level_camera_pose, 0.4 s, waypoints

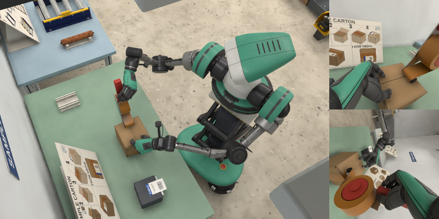R -150 1268 827, -61 69 -41, 49 -8 -87, 16, tips 19 30 124, 22 61 126, 4 60 125, -12 60 120, -27 61 108. L -72 1439 688, -29 73 62, 91 1 42, 23, tips 16 -21 124, 15 -74 126, 6 -43 74, -9 -41 66, -21 -39 60. Base. Camera 1577, 4 86 51, 100 -5 0
R462817457439569459549492413016t500500500i500500500m500500500r500500500l500500500 L482860422471573562591501542023t500500500i500500500m500500500r500500500l500500500 B500500500

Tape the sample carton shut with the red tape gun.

R462817457440569460549492413001t496528489i498480492m501497499r499498501 L482862422471574561591501542021t495497500i499500500l499500499
